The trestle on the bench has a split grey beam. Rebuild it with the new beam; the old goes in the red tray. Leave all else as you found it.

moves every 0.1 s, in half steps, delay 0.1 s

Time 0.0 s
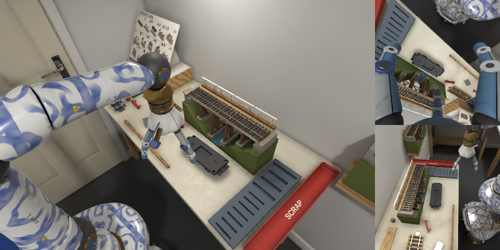C546 R477622355500600500424500565142t500418647i571541647m429541647e423552295

hold
R500494500
R500482500e500482500
R500466500e500464500
R500454500e500456500
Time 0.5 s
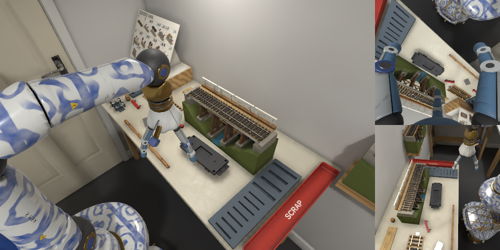C546 R477618355500600500424500565142t500418647i571541647m429541647e423548295

R500446500e500458500
R500452500e500460500
R500462500e500460500
R500462500e500460500
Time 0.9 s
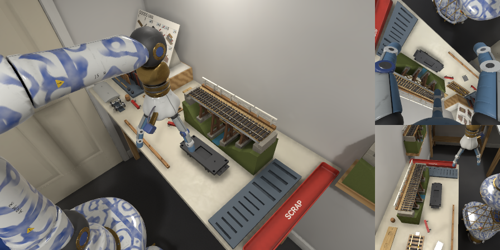C546 R477609355500600500424500565142t500418647i571541647m429541647e422541295

R500466500e500460500
R500480500e501466501
hold
hold
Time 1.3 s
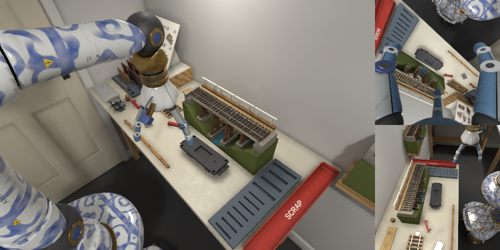C546 R477603355500600500424500565142t500418647i571541647m429541647e423532295

hold
hold
hold
B502501500
B508504500
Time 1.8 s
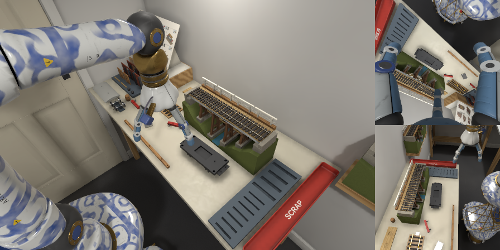C546 R477603355500600500424500565142t500418647i571541647m429541647e423532295

B516508500
B525513500
B532516500
B537519500
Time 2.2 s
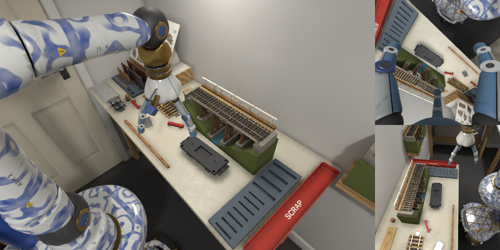C546 R480603366500600500424500565142t500418647i571541647m429541647e425532306

B540520500
B542521500
B541521500
B539520500
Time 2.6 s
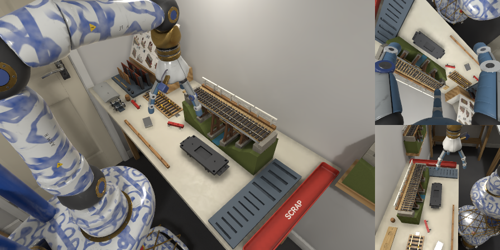C546 R485603386500600500424500565142t500418647i571541647m429541647e430532326

B535518500
B529515500
B522511499
B514507500
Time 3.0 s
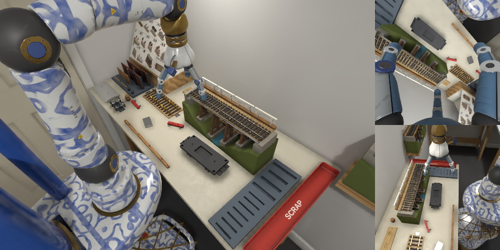C546 R488603400500600500424500565142t500418647i571541647m429541647e434532341

hold
hold
hold
hold
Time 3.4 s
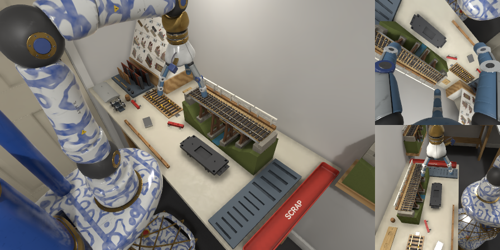C546 R489603401500600500424500565142t500418647i571541647m429541647e434532342

hold
hold
hold
hold
R500494500
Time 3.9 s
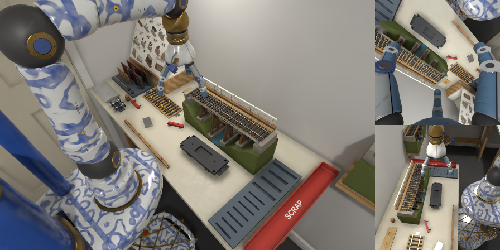C546 R489603402500600500424500565142t500418647i571541647m429541647e434532342

R500490500t500503500i498499500m502499500
R506490500500506500500t500508500i493496500m507496500
R514490500500512500500t500512500i490494500m510494500
R523498500500522500500t500510500i491495500m509495500
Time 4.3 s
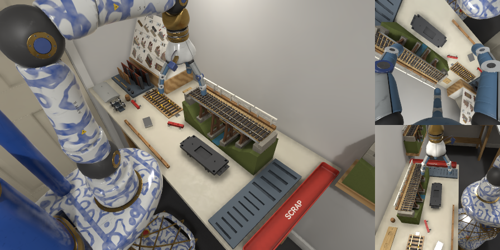C546 R490601402500600500427500568131t500427647i564537647m436537647e434532343

R531508500500530500500t500508500i491495500m509495500
R537514500501534499500t500506500i491495500m509495500
R538518502501536499500t500505500i491495500m509495500
R540518500503536500500t500505500i491495500m509495500
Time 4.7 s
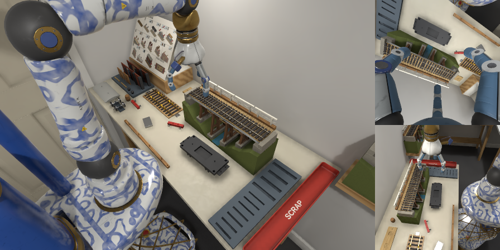C546 R498604402500600500446500584107t500436647i553530647m447530647e436533349

R540520500503536500500t500507500i491495500m509495500
R537522500500536500500t500508500i491494500m509494500
R537522500500538500500t500508500i496498500m504498500
R538522502501536499500t500508500i496498500m504498500
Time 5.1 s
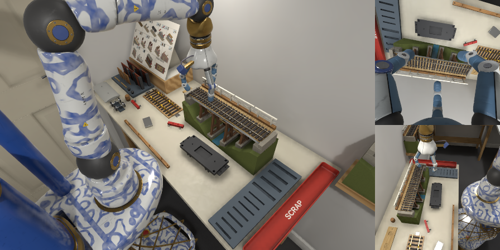C546 R505608402499600501468499595088t500444647i543525647m457525647e438533355

R540524500501536499500t500508500i497498500m503498500
R540524500501536499500t500499499i495497499m505497499
R540524500501536499500t500511498i481489495m519489495
R538526499501536499500t500501500i499499500m501499500
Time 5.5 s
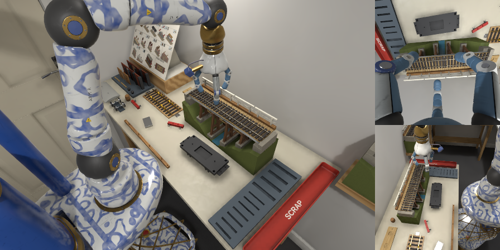C546 R515614402500600502500498600070t500452646i535520646m465520646e443536365

R538526499501538499500t500502500i505503501m495503501
R538524502501536499500
R538526502501536499500
R538528502501536499500e521522538
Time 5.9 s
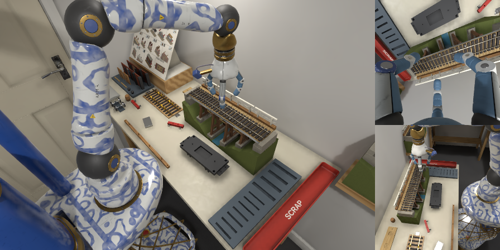C546 R524620403501600502528497596075t500454646i539523647m461523647e448540373

R537528500501536499500
R537530500501536499500
R538532499501538499500
R540534500501536499500
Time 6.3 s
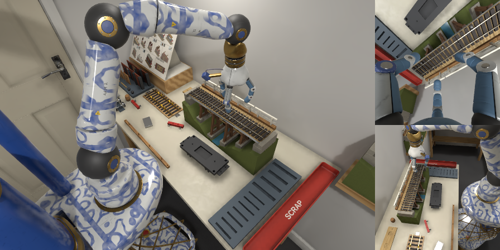C546 R532627403502600502554497584076t500454646i540523647m460523647e454546381

R538536502501536499500
R537542500501534499500
R533544499501530499500
R520538500500520500500
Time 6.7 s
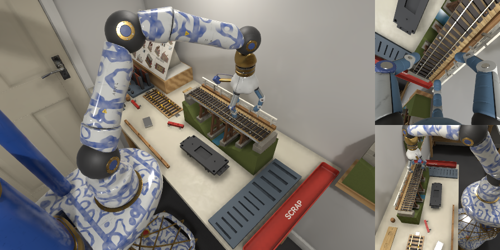C546 R540636403503600502574496567076t500454646i540523647m460523647e461552387

R510530502500510500500
R503516500501504499500
R500504500
hold
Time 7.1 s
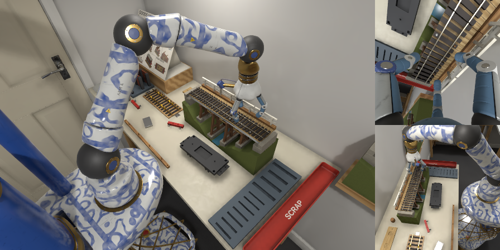C546 R542640403503600502577496563076t500454646i540523647m460523647e463554388

hold
R501508499
R503518497500500503500
R504528499
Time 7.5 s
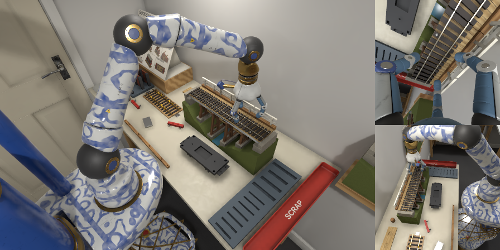C546 R542642403502600503577496563076t500454646i540523647m460523647e464555388

R504534499
R500530497
R499520499
hold
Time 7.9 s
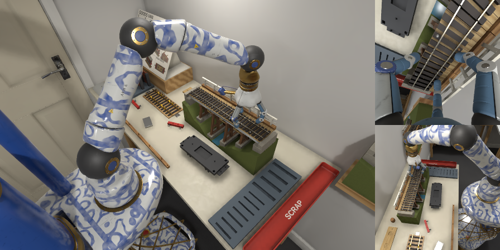C546 R542648403502600502577497563076t500454646i540523647m460523647e466557390

R500502500
Re498504507
Rt500505500i495497500m505497500
Rt500511500i490494500m510494500
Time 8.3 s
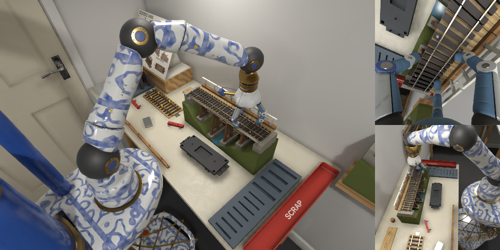C546 R542648403502600503577496563074t500455646i539523647m460523646e465557390

Rt500512500i490494500
Rt500512500i489494500m510494500
Rt500507500m507496500
Rt500503499i495496499m504498499
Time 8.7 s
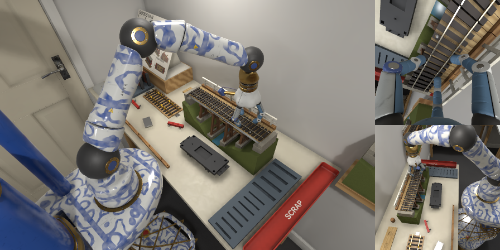C546 R542648403502600503577497563052t500466647i529518647m471518647e465557390

Rt500506498i493495497m508495497
Rt500509497i490493496m511493496
Rm509494497
hold
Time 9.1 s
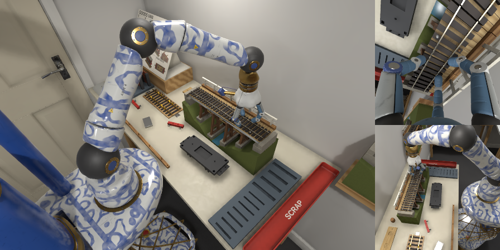C546 R542648403502600503577497563046t500466647i524517645m477517645e465557390

hold
R500486500m504494498
R500466497
R496454487500506500500
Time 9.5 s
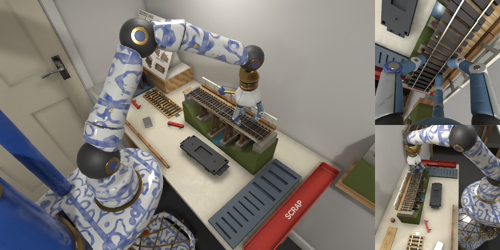C546 R542645403502600502577497563044t500466647i522517645m478517645e465556389

R492454477500514500500
R488466459500522500500
R482480445500530500500
R480492439500534500500
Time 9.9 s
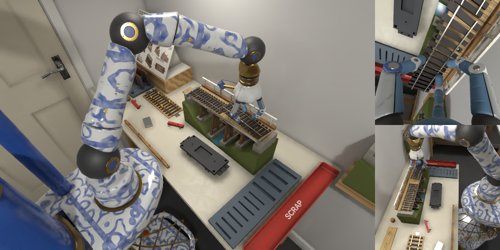C546 R540638394503600502587496550043t500465647i521517645m478517645e460551385

R480502436500536500500
R480508433499538501500e486488491
R480510433499538501500e489492494
R478514435499536501500e490492490
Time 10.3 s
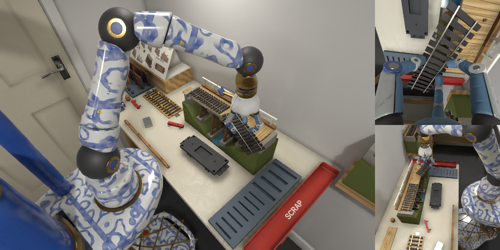C546 R536639381503600502596497526043t500465647i521517645m478517645e458548382

R478516435500536500500e493492490
R478518435500536500500
R480518436497536500500
R480520436497536500500
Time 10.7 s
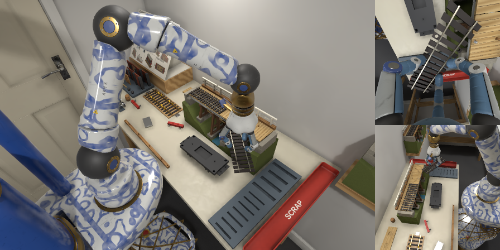C546 R530643365504600500600496495043t500465647i521517645m478517645e456545379

R478522435499536501500
R480524433500536500500
R480528433500538500500
R480530436499538501500
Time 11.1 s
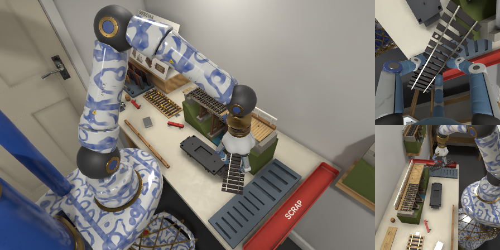C546 R526648352504600500596497471043t500465647i521517645m478517645e458545378

R478534435497536500500
R478540435499536499500e531516500
R480546433500536500500
R481558435499536501500
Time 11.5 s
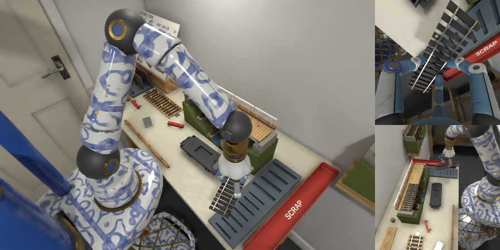C546 R521658336503600498581497442043t500465647i521517645m479517645e466549376

R481568438499534501500
R482580447499530499500
R486586457499524499500
R490580473500516500500
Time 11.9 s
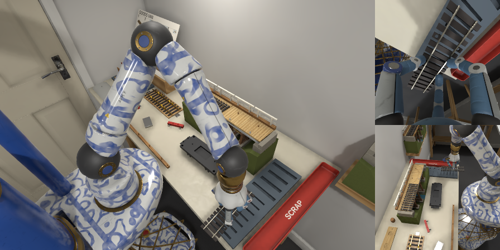C546 R518673325502600497567497426043t500465647i521517645m479517645e477554373

R495566486e545536486
R497546494499502499500e531528495
R500528500
R500512503
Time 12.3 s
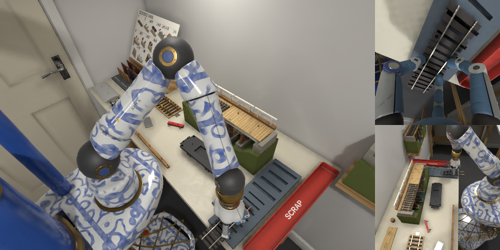C546 R517687322502600497563496423043t500465647i521517645m479517645e488563370

hold
R500502500
hold
R500500500500500500500
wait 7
Ri497495498
Rt500507498i500496499m501496499
Rt500499499i508501501m493500501
Rt500491500i516505502m485505502
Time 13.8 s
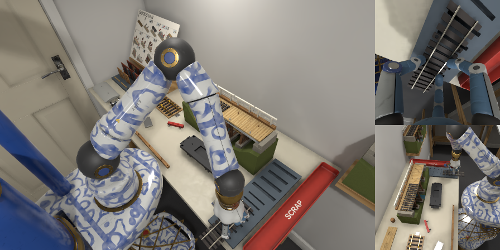C546 R517687322502600497563496422043t500466646i521517645m479517645e488563370

Rt500489500i517506502m483506502
Rt500489501i513505501m487506501
Ri508503500m493503500
Rt500499500i506502500m497501500
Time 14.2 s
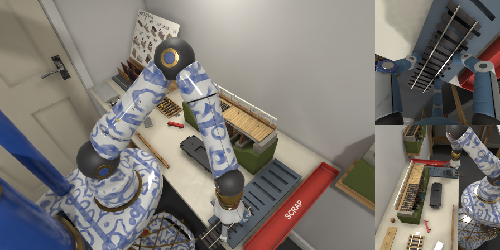C546 R517687322502600497563496422073t500454647i538522646m462523647e488563370

Ri504502500
Ri501501500
R500498500i499500500
Ri498499500
R500498500
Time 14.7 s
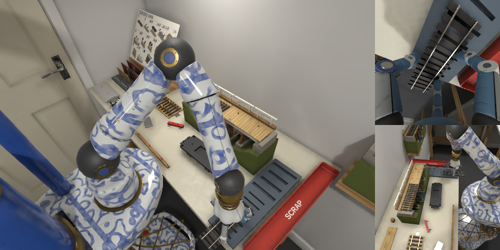C546 R517687322502600497563496423077t500454646i541524646m460523647e488562370

R500484500
R500464500
R500450514500494500500
R498444535500486500500
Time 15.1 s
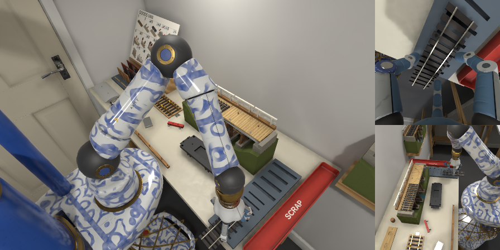C546 R517681322502600497564496423076t500454646i540523646m460523647e483558371

R496444559500478500500
R496446582500470500500
R496448596500464500500
R494452600499462501500e422474534
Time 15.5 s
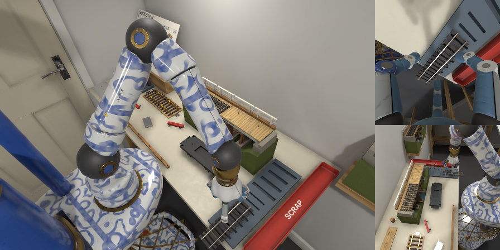C546 R516669337503600497577496437076t500454646i540523646m460523647e466549378

R496458602500462503500e428480529
R496460602501462501500e435482519
R496460602501462501500
R496462602500462500500
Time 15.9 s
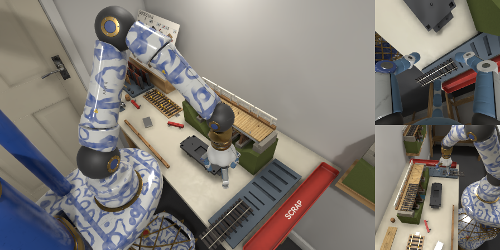C546 R515659360503600498592496462076t500454646i540523646m460523647e451545383

R496464602500462500500
R494464603503460500500
R494464603503460500500
R494466600501462501500
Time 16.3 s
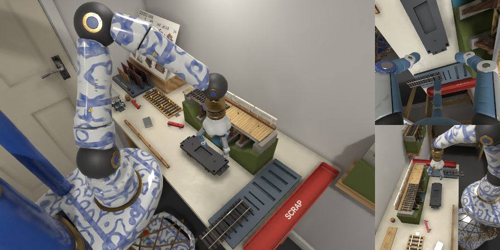C546 R514651383504600499600496491076t500454646i540523646m460523647e442544383

R497466600501462501500
R496468602500462500500e486510520
R496470602501462499500e488512522
R496470602503462500500e497514523
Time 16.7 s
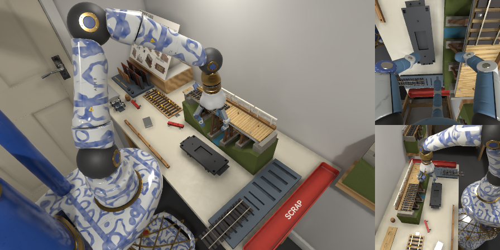C546 R512644405504600500598496521076t500454646i540523646m460523647e439545388

R496472599501462501500
R496476602501462501500
R495482598503462500500
R495490592501464499500
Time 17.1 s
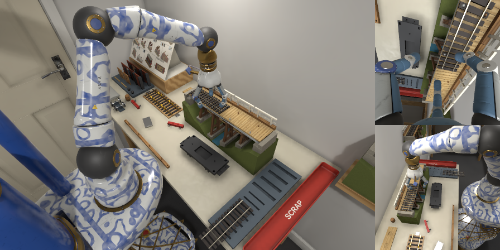C546 R511638428503600501587497548076t500454646i540523646m460523647e440550394

R498502572500474500500
R499514542501484501500
R501514518503492500500
hold
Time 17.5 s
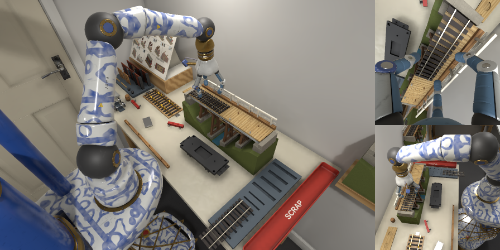C546 R510639441503600502578497563076t500454646i540523646m460523647e442554398

hold
hold
R500502500
R500510500
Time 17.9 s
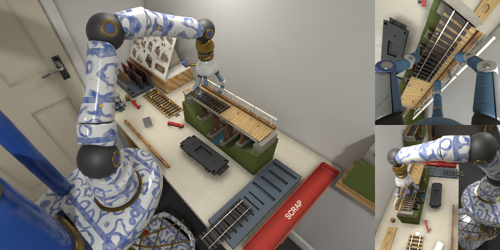C546 R510639442503600503577496563076t500454646i540523646m460523647e442554398

R500520500500500503500
R503530500
R503538500
R500532500
